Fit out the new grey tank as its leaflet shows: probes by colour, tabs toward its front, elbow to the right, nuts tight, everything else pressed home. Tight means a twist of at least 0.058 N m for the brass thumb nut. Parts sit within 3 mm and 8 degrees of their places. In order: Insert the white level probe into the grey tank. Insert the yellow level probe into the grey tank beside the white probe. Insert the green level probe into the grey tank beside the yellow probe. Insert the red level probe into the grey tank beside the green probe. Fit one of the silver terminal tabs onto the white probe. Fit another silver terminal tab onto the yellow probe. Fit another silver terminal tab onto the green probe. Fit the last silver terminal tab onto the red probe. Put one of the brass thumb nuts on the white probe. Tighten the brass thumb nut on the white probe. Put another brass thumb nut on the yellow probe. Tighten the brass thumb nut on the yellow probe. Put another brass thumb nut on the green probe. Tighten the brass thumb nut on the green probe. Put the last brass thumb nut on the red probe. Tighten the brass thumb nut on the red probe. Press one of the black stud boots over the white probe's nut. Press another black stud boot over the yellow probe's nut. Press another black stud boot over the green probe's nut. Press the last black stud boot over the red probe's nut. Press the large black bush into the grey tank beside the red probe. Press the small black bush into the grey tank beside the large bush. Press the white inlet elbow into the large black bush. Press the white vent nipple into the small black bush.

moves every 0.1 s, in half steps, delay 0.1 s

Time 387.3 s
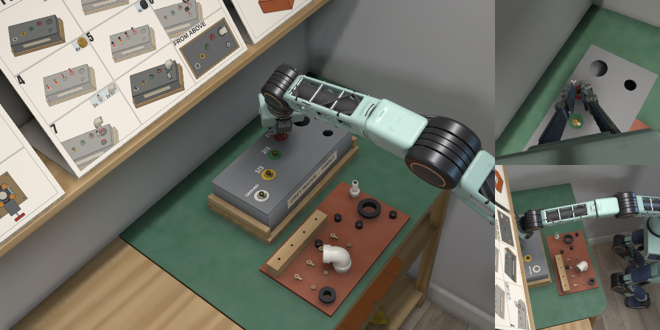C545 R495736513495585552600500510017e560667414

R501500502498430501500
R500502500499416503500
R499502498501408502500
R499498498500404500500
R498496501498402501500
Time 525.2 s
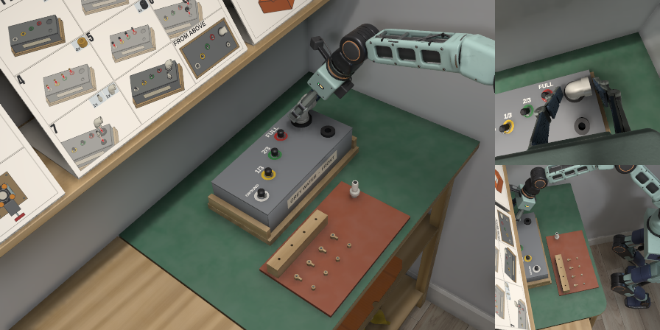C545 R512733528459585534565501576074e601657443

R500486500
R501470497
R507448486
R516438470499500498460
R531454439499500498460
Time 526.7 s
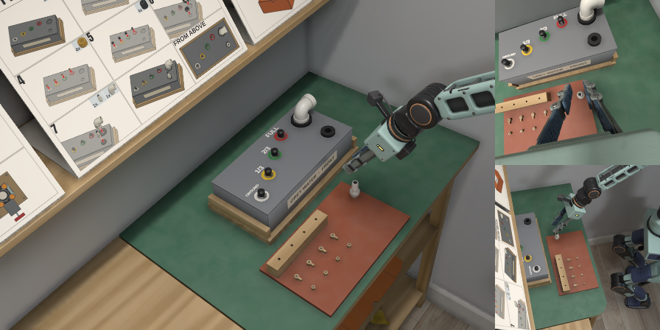C545 R537738479459585535565500576028e619630404

R500534496
R499512498
hold
R501500502
hold
hold
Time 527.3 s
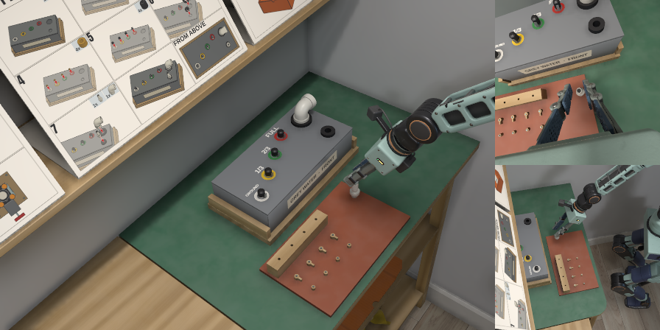C545 R537744478460585534565500576028e617631408

hold
R500502500
R500504500
R500510500
R500516500
R500522500
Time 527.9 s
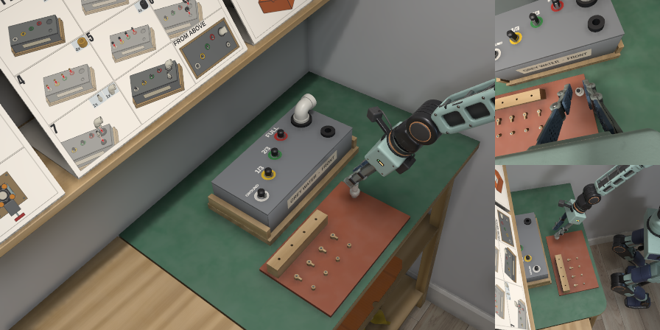C545 R537746479460585534565500576028e616631409

R500526500
R500526500
R499522498
R502514499
R500508500
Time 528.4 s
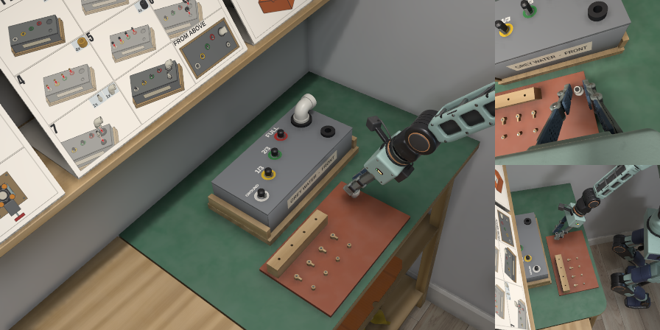C545 R537752478460585534565500576028e613633412

hold
hold
hold
R500500500500500500472
hold
hold
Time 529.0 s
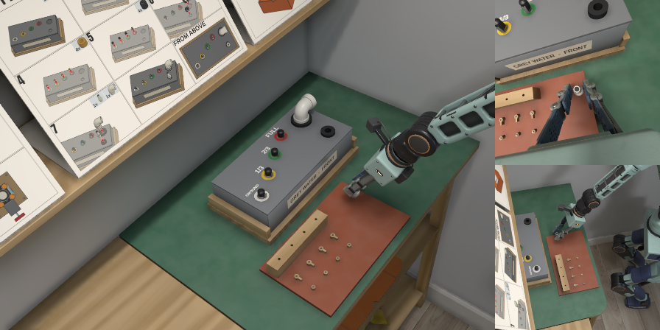C545 R537753479460585534565500576026e613633412

hold
hold
hold
hold
hold
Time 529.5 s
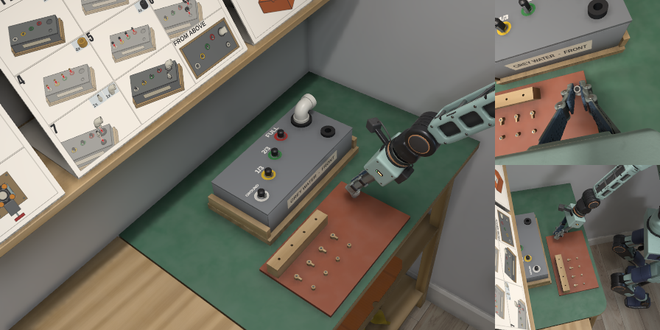C545 R537753479460585534565500576014e613633412

R497486508
R492470518
R484442546
R472418574
R464406597
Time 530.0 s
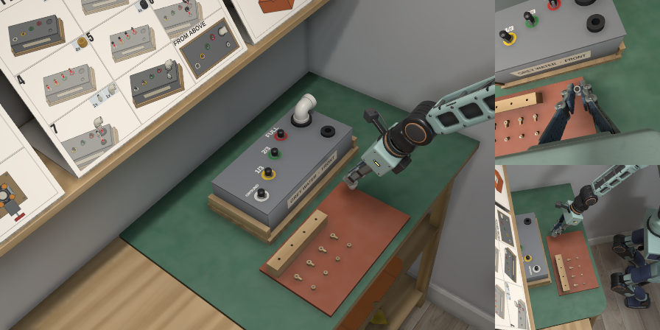C545 R535746483460585534565500576014e615633413

R461410609e499526555
R465438603
R471470586
R477490555503500503500
R488498529
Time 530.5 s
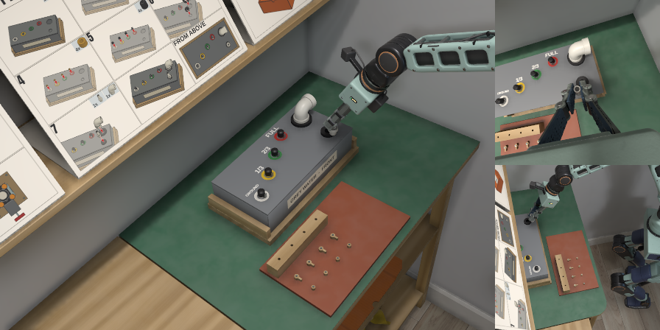C545 R527727509460586533565501576014e613640427

R498506510
R499512503
R498510501
R500504500
hold
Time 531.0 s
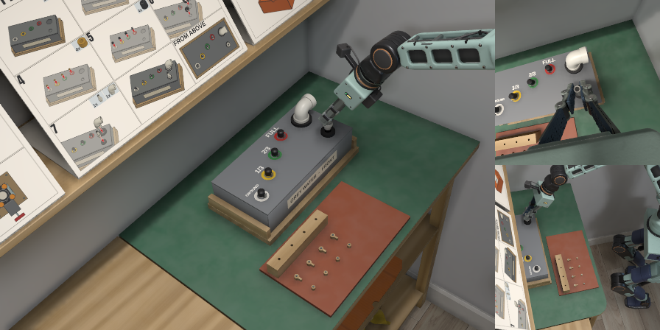C545 R525728513459585534565501576014e612642429

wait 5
R500502500
R500506500
R500510500
R500510500
R500510500
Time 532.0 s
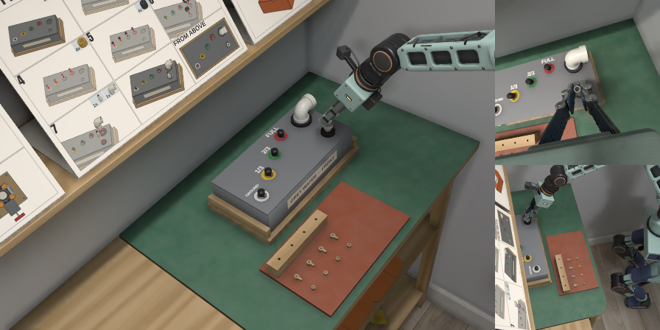C545 R525730513459585534565501576014e612642430

R500510500
R500510500
R500508500
R500506500
hold
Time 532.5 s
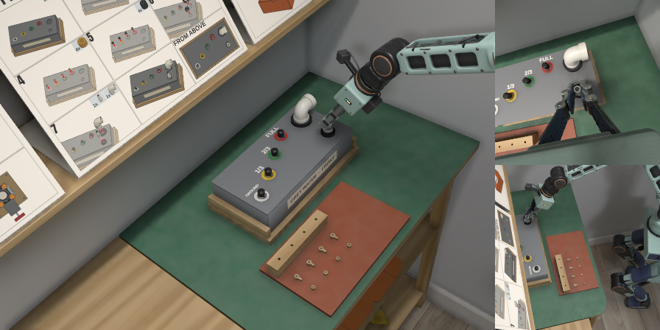C545 R525733513459585534565501576014e611643431

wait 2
R500502500
R500504500
R500508500
R500514500
R500518500
R500524500
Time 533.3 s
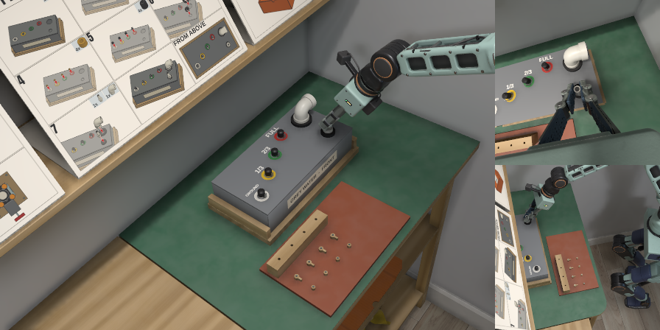C545 R525733513459584535565500576014e611643431

R500528500
R500534500
R500536500
R500536500
hold
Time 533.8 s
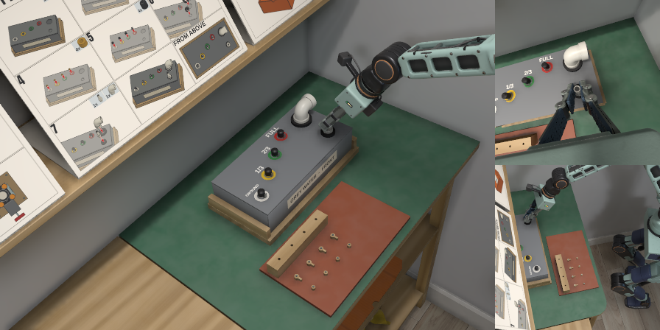C545 R525733513458583536565500576014e611643431

R500534500
R500528500
R500520500
R500512500
R500504500
R500500500
R500498500
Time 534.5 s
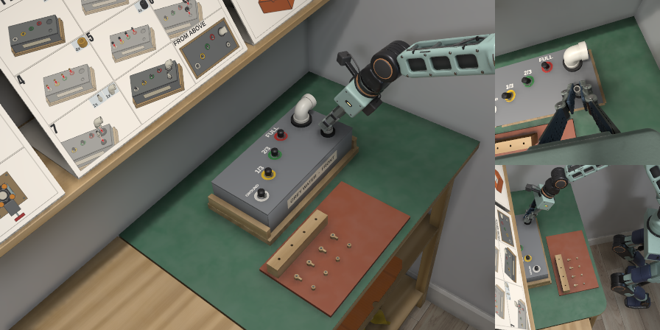C545 R525733513459584535565500576014e611643430

hold
hold
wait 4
R500500500500500500516
hold
hold
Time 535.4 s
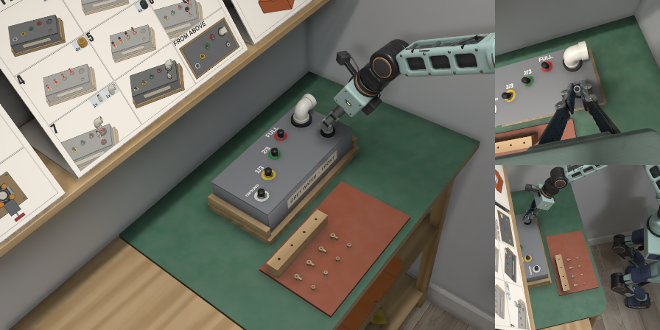C545 R525733513459585535565500576016e611643430

hold
hold
hold
R502486490500500500530
R507466475501500502500
R514434444505500507500
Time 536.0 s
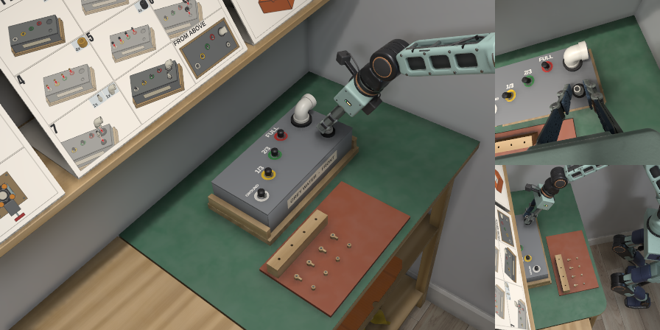C545 R525732513459585534565500576031e612642430

R521412415508500510500
R523404399509500511500
R524416406508500510500
R516450435505498507500
R509478464502498504500
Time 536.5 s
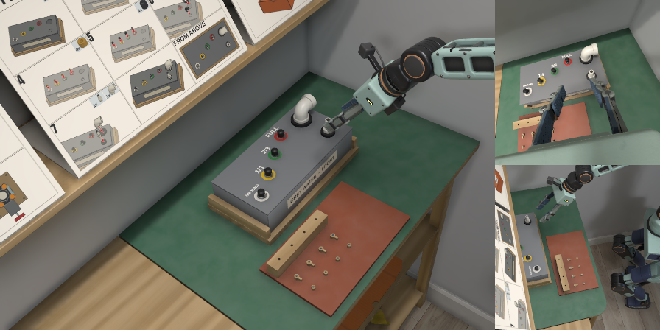C545 R530711491452578541565500576060e621629402

R502498488
R500500496
hold
hold
hold
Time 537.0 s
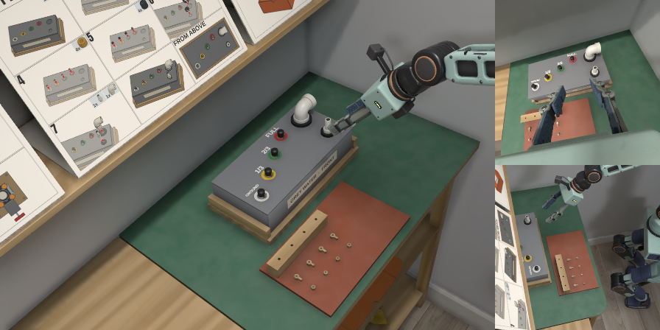C545 R531708486451577541564500577060e622627395

hold
hold
hold
hold
hold
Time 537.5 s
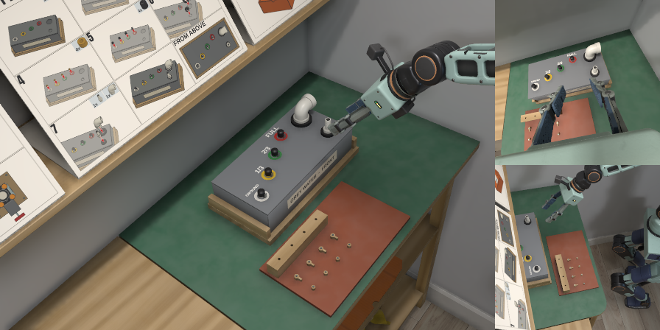C545 R531708486451577541564500577060e622627395

hold
hold
hold
hold
hold
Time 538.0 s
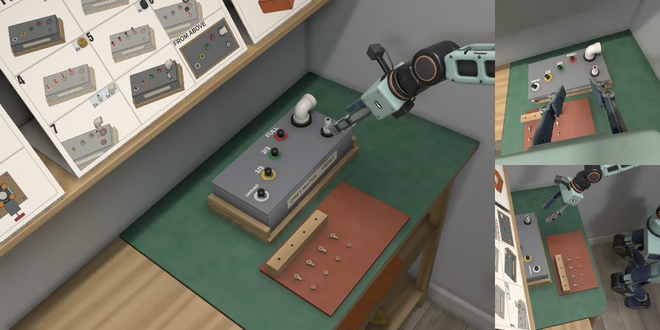C545 R531708486451577541564500577060e622627395

done
